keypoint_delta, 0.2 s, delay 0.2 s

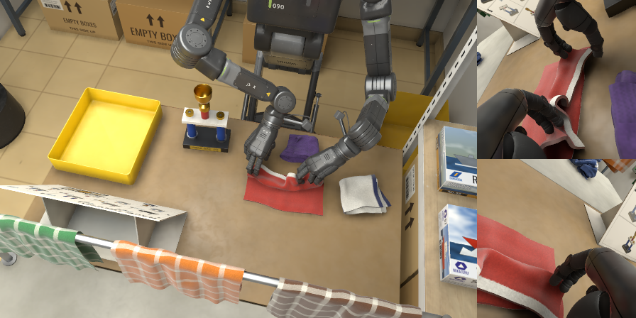R 81 1138 708, -6 99 -9, -56 -10 -82, 53, tips 15 13 124, 24 81 125, 6 81 125, -10 40 66, -21 39 60. L 239 1140 666, -9 99 -3, 94 10 33, 51, tips 15 -14 125, 24 -80 126, 7 -80 125, -10 -40 66, -22 -39 59. Base. Camera 1173, 1 84 54, 100 -1 0

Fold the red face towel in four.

R500500500t500500500i500500500m500500500r500500500l500500500 L499499500504501500495500497t500500500i500500499m500498500r500500500l501500499 B500500500
